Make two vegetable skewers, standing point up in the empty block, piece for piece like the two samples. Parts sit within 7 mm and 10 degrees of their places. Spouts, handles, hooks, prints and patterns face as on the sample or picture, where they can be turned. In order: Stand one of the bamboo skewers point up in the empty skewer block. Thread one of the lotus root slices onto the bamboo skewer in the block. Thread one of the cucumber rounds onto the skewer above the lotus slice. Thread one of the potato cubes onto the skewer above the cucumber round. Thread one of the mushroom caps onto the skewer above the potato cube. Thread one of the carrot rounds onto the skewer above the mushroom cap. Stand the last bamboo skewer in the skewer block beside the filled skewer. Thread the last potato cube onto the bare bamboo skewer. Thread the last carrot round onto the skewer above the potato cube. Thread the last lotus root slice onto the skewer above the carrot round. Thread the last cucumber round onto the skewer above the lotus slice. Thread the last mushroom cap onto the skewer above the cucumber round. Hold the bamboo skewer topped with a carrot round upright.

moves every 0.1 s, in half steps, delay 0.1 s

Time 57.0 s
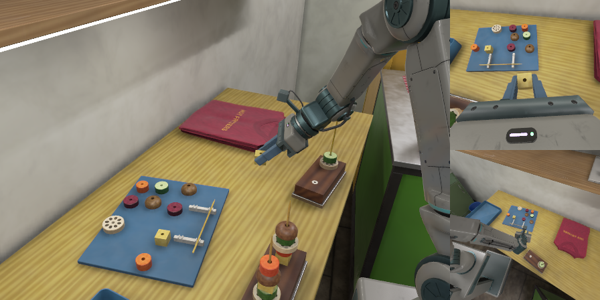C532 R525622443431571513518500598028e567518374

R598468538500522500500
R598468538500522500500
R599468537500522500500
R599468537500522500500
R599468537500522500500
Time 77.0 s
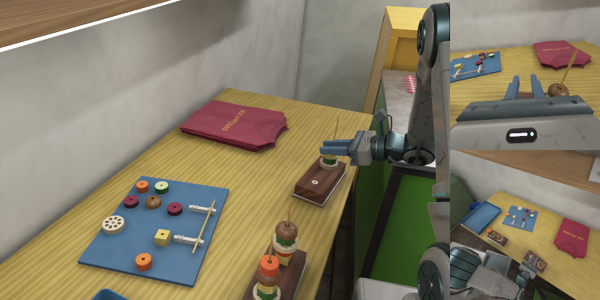C532 R563628459415530544545496589024e588533396

R403516438498480488500
R405516437498480488504
R405514437497480487500
R405514437497480487500
R403516438497480487500
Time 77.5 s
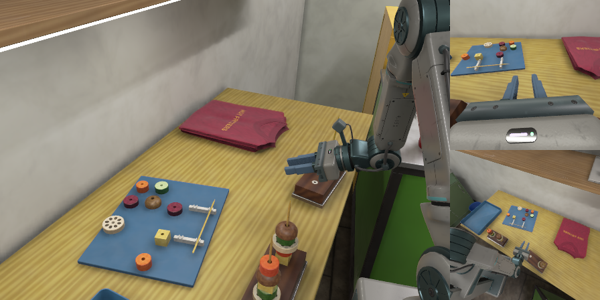C532 R537632442413541527527494596028e576528390

R406518438497482487504
R406516438498482488500
R407514437498480488500
R407514437497480487500
R407516437497482487505
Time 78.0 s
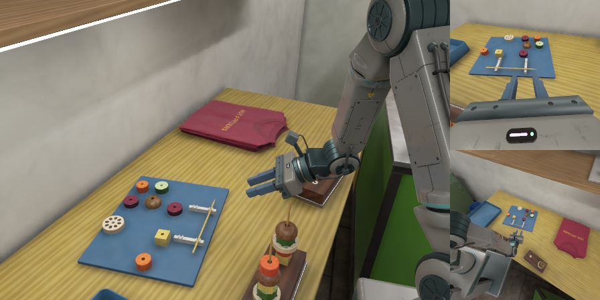C532 R510637425415552511509494599032e563525383

R407516440500482487500
R407514440500480487500
R409514438497480487500
R409516438497482487504
R409516438498482488500
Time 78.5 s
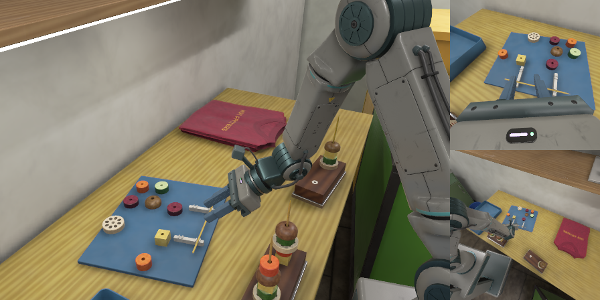C532 R487640410421561496492495600037e553525378

R409514438498482488500
R414514442498482488500
R422512448498484488503
R442508462499488493500
R464504476499492496500
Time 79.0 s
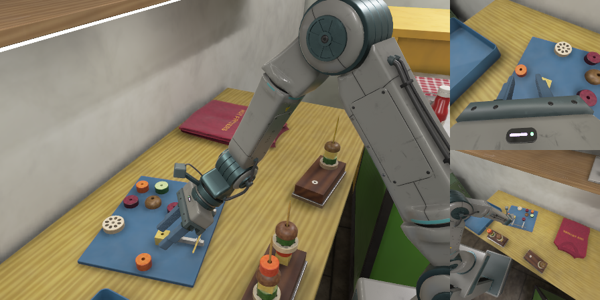C532 R463644394430569483475499597044e540529374

R485502489
hold
R500500500
hold
hold
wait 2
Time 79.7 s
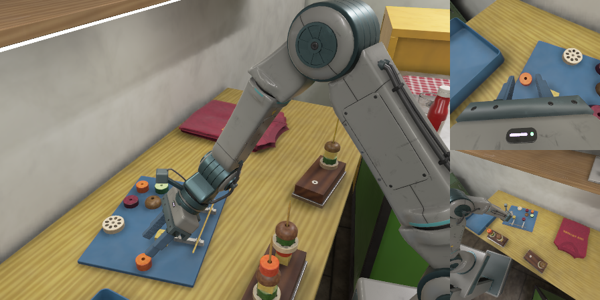C532 R458645391432571480472500596044e537530373

R493510498
R483522496
R476540494
R476552494
R486546496
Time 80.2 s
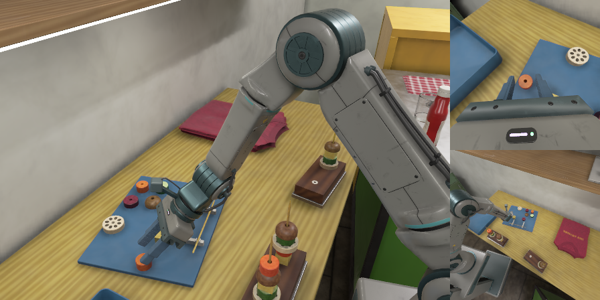C532 R454651390432571480472500596044e533534375

R496530498
R500512500
hold
hold
R502500499500500500482
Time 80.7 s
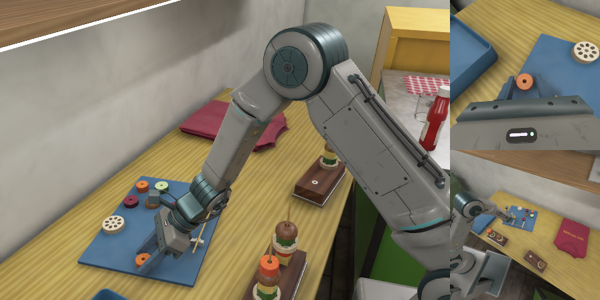C532 R453657389432570480472500596044e530539378

hold
R500500500
hold
hold
R500500500500500500490
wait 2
R500488500
R503472503
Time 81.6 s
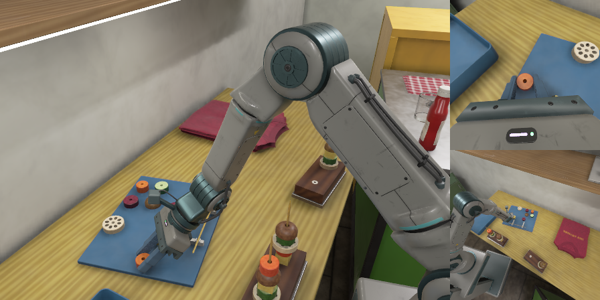C532 R453657389432571480472500596033e530539378

R516452510500502500500
R535440520500506500500
R561448535500512500500
R580462548500516500500
R588470551500518500500
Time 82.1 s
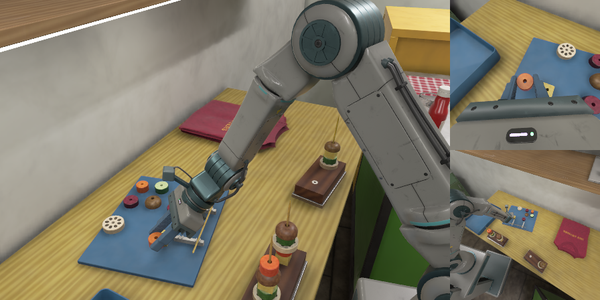C532 R466644397430570486480500598033e541528373

R588470551500518500500
R587470550500516500500
R588472551500516500500
R588472551500516500500
R588472551499518498500
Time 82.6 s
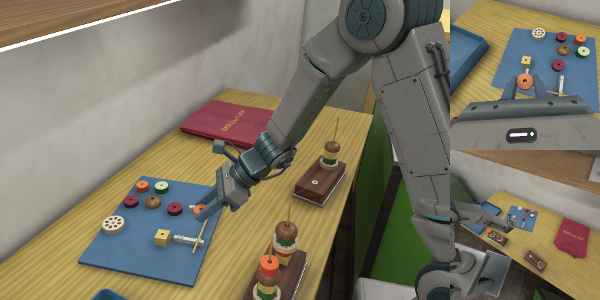C532 R488636409429570496495500600033e553521372

R588472551499518498500
R588472551500518500500
R588470551500518500500
R589470553500516500500
R589472553500516500500
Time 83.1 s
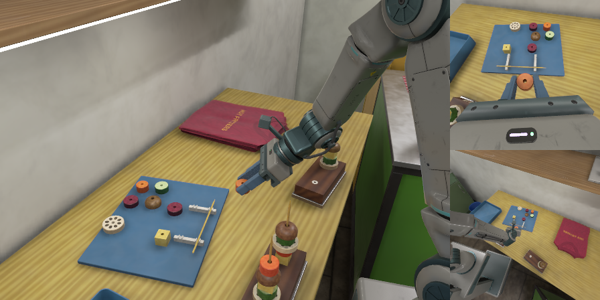C532 R515627425430570509513500599033e566515368

R588472554502518499500
R588472551502518499500
R588470551500518500500
R589470553500518500500
R588472551500516500500
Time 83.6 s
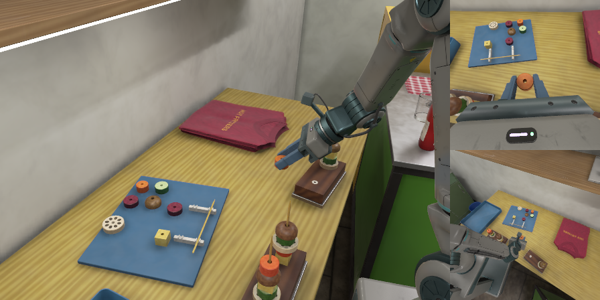C532 R537620437432571520528500596033e573514367

R588472551500516500500
R589472553500518500500
R591472552500518500500
R589470550500518500500
R589470553500518500500
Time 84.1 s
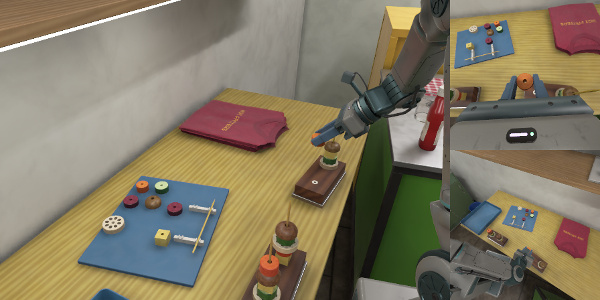C532 R562612451436571530543500590033e578514369

R589472553500518500500
R584474550500516500500
R575476542502514499500
R554482530502512499500
R534488518
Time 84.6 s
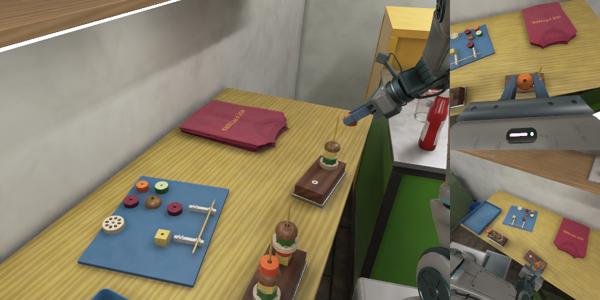C532 R584605464442571539556500583033e583517374

R513496510500504500500
R504500505
R500500500
hold
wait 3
R493500511
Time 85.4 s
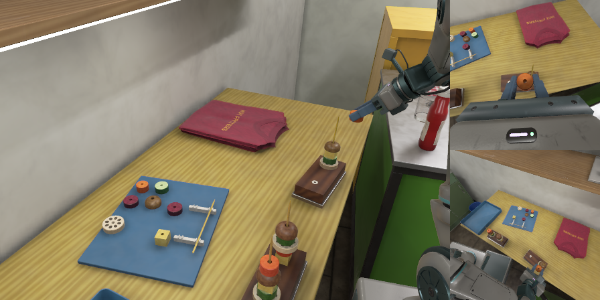C532 R587604466443571541558500581033e584518376

R487502524
R477506541
R470506551
R473504546
R483504533
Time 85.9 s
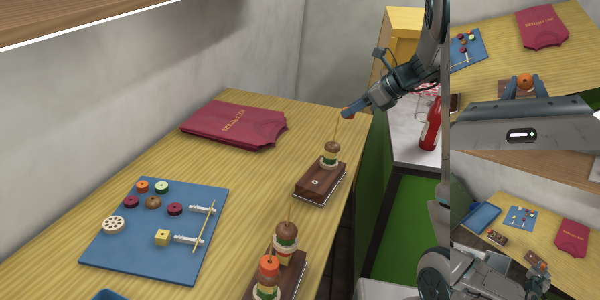C532 R583605474443571541558500582033e582521381

R492506515
R497512505
R496516501
R496520501
R497534500
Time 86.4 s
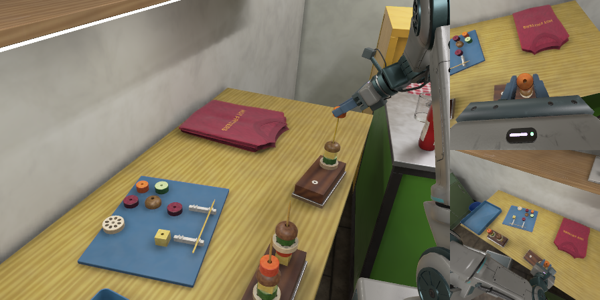C532 R580608478443571541558500581033e581523385

R500550497
R500578494
R496604495
R495606497
R495594497
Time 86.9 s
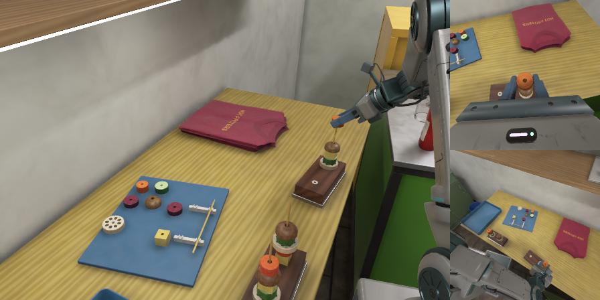C532 R580618478441569543558499581033e583527389

R496574498
R496558498
R497544497
R497536497
hold
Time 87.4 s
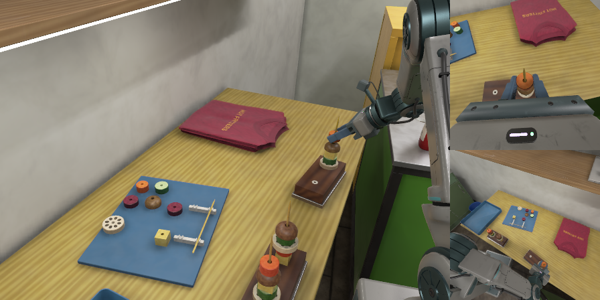C532 R580628478441569543558499581033e583531394

hold
R497538497
R497542497
R497544500
R497544500
hold
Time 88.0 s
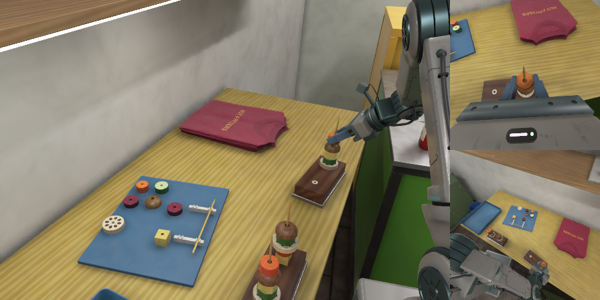C532 R579629478441569543558499581033e583532394

hold
hold
R497538497
R496544495
hold
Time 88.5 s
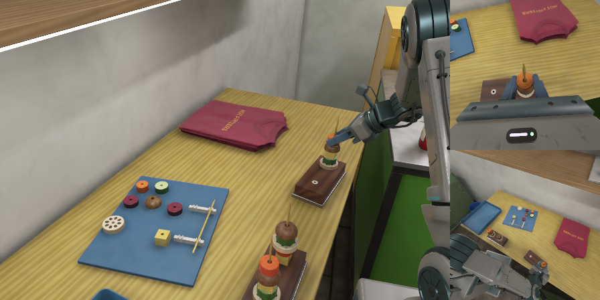C532 R579631478441569543558499581033e583532395

R496542498
hold
hold
R496524498
R496508498
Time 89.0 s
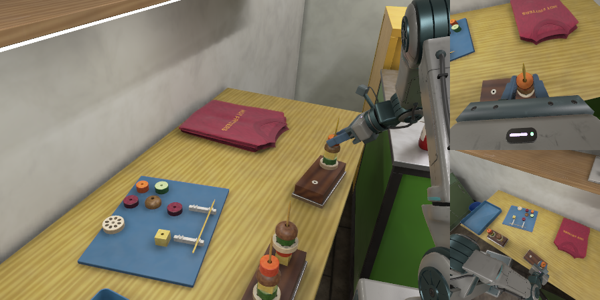C532 R579631478441569543558499581033e584532395

R496504498
R497502497496500498515
hold
hold
R500500500
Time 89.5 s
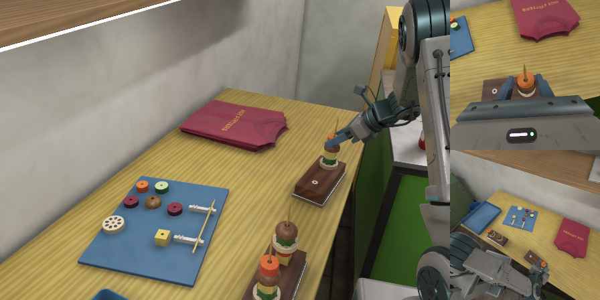C532 R579631477443571541558500581048e582532394

R500500500500500500504
R500500500
R502498499
R509492492
R518484485500498500500
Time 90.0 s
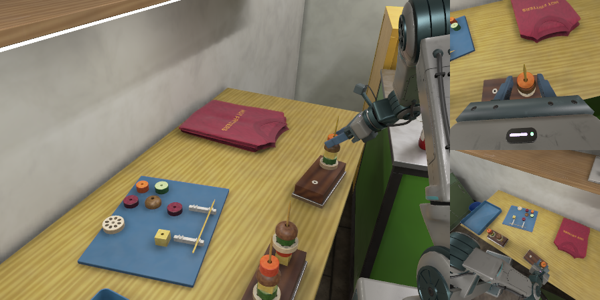C532 R579631477443571541558500581052e583531394

R527472467501494502500
R527466451500488500496
R498482444500476500500
R458504447500466500496
R436516449500462500500
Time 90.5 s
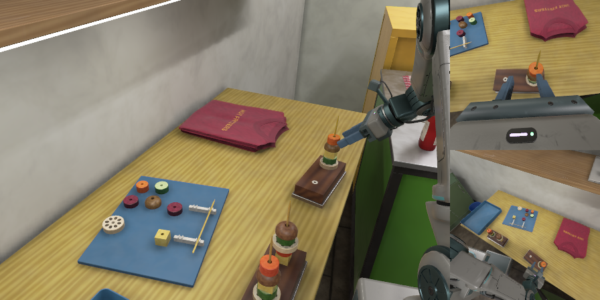C532 R580625465436571531544500590044e585526389

R436516449500462500497
R438516448500462500500
R439518449500462500496
R439518449498462501500
R439516449498462501497
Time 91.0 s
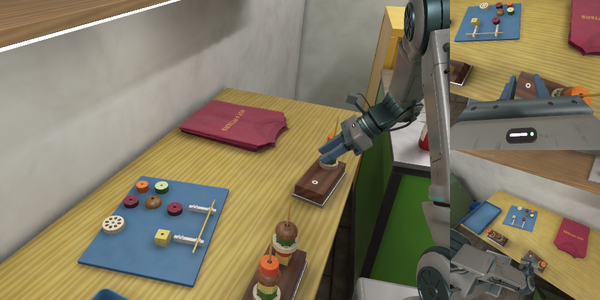C532 R564630452430571509513500599037e581527389

R439516449500462500500
R437516451500462500500
R436516452500462500500
R434516453500462500496
R434516453500462500500
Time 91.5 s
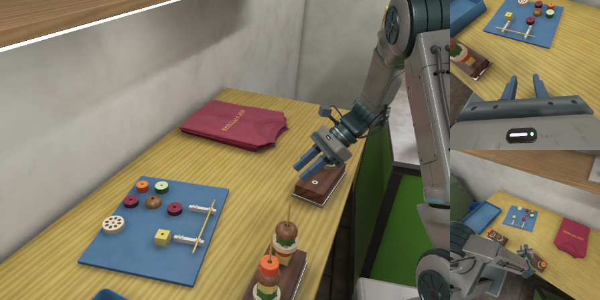C532 R547634439431571484477500597030e575528390

R433516457500462500500
R431516459500464500500
R430516460500462500500
R428518461500462500500
R425516464500462500500
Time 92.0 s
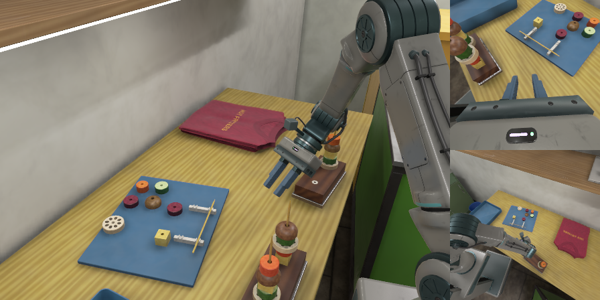C532 R526639427443571458441500581030e563532392

R423516465500464500500
R423516465500464500500
R425516467498462501500
R423516468498462501500
R425518470500464500500
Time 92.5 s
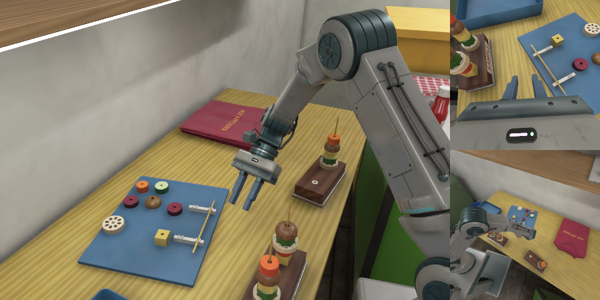C532 R505644417461570441416500555030e549540394

R426516468501464502500
R429514468501464502500
R434514472500468500500
R452512480500476500500
R471506488501482504500
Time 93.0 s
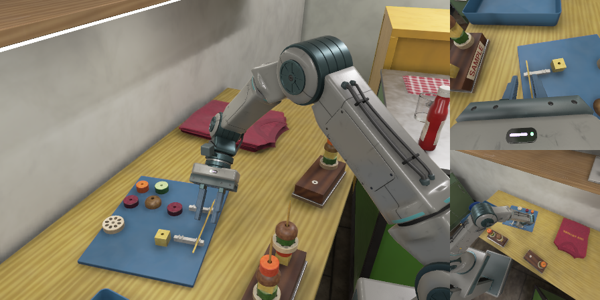C532 R488647410480571432404500528030e537548393

R488502495506468526500
R497500500513448549500
R501500502516434565500
R500500500517428572500
R500500500519424575500
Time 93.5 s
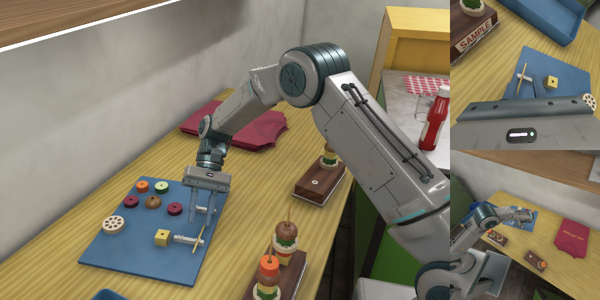C532 R486648409483571431409462483030e537551396

R500500500519424575500
R502498499518424577500
R500500500518424577500
R500500500519424575500
R500498500519422575500
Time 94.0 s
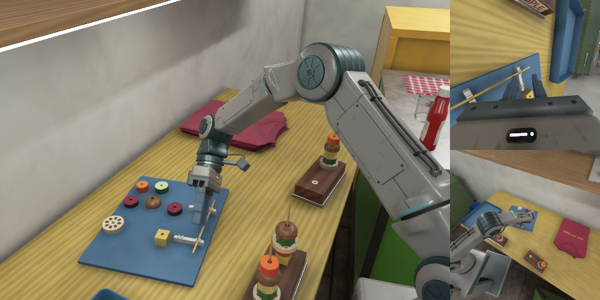C532 R485648409483571431486429431030e546553402

R500498500519422575500
R500500500519424575500
R500500500518424577500
R502500499518424574500
R500500500517430570500
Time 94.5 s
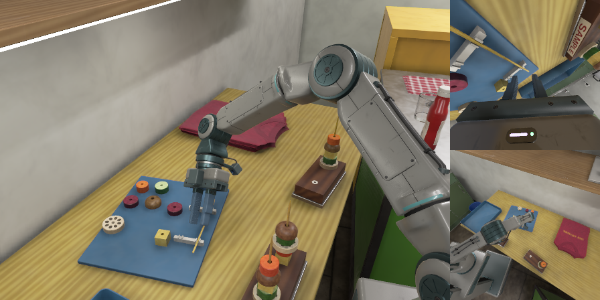C532 R486648409483571431582472451030e556557409

R500498500513440559500
R500500500508464535500
R500500500503488513500
hold
hold
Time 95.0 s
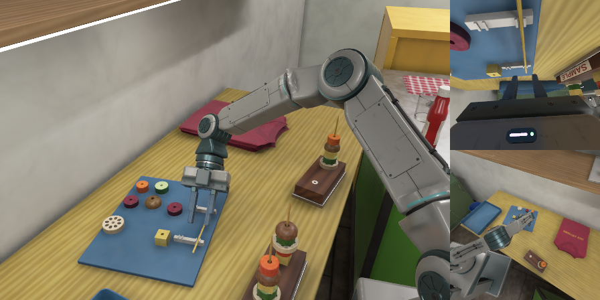C532 R485648409483571431597501477030e559560411

hold
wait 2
R502512499500502500493
R502528499500502500486
R503538497
R502540496
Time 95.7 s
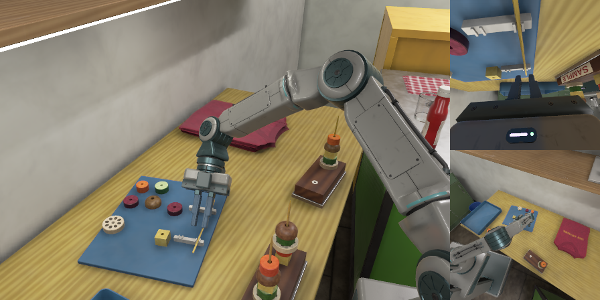C532 R486652409482571431597500475016e559562412

R502532496500502500500
R502520499
R501508502
hold
hold
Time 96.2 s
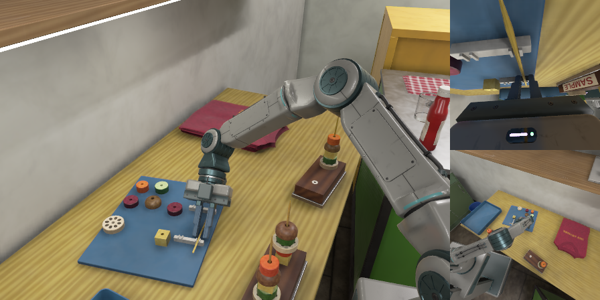C532 R486658409482571431597500474016e559565413

R500500500500500500484
hold
hold
hold
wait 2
R500486500
